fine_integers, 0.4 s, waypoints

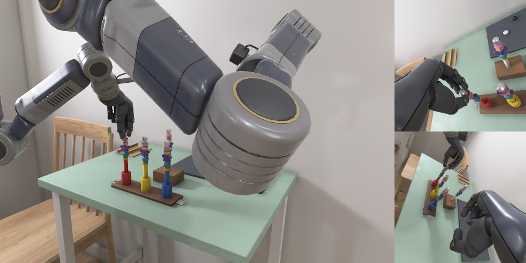R 359 -301 242, 6 16 -98, 34 92 17, 14, tips 17 27 106, 17 67 108, 6 44 74, -10 40 66, -21 39 59. L 378 16 169, 3 2 -100, -93 -37 -4, 8, tips 15 -35 124, 24 -58 126, 6 -58 126, -10 -40 66, -22 -39 60. Base. Camera -215 -558 391, 84 47 -26, 49 -87 2
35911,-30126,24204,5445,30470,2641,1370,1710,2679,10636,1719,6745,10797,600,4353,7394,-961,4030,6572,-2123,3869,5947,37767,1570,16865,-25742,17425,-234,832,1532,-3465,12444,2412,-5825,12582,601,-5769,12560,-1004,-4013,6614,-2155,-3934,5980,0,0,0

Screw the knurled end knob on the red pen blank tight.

35870,-30121,24218,5600,30489,2701,1394,1707,2686,10635,1717,6729,10789,575,4372,7369,-965,4133,6577,-2192,3944,5861,37767,1570,16865,-22724,21318,-339,0,1634,-4456,12100,2300,-5343,12369,600,-5183,12330,-999,-4008,6102,-2004,-3938,5550,-33,2,-3
